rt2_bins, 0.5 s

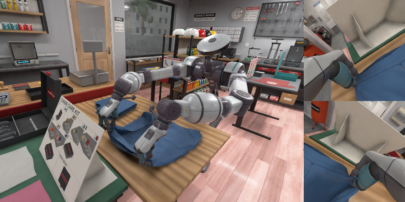R 1044 -125 70, 0 0 -100, 100 0 0, 0, tips 19 44 153, 31 62 155, 6 63 154. L 1060 194 63, -8 0 -100, -100 1 8, 0, tips 22 -45 154, 32 -63 155, 5 -58 154. Base. Camera 1432 557 572, -67 -63 -39, -69 72 5

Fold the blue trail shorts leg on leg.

0 141 128 109 128 128 128 255 128 128 128 128 128 128 128 128 128 141 128 109 129 130 128 255 128 128 128 128 128 128 128 128 128 128 128 128
